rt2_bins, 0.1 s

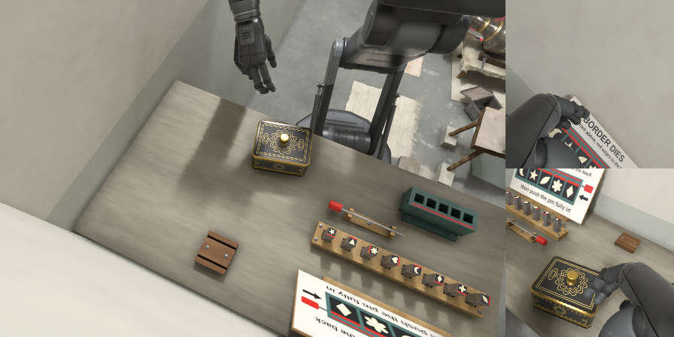R 219 -367 981, -1 42 -91, 100 -2 -2, 61, tips 15 9 124, 24 84 125, 6 85 125, -10 40 66, -22 39 60. L 500 244 1105, 27 -96 2, -96 -27 -4, 96, tips 15 12 123, 21 -106 124, 4 -106 125, -13 -107 122, -28 -104 102. Base. Camera 735 -352 1580, -40 -3 -91, -14 99 3

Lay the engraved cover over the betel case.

0 128 128 128 128 128 128 95 128 128 128 128 128 128 128 128 128 128 128 128 128 128 128 128 128 128 128 128 128 0 128 128 128 128 128 128 128 128 128 128 128 128 128 128 128 128 128 128
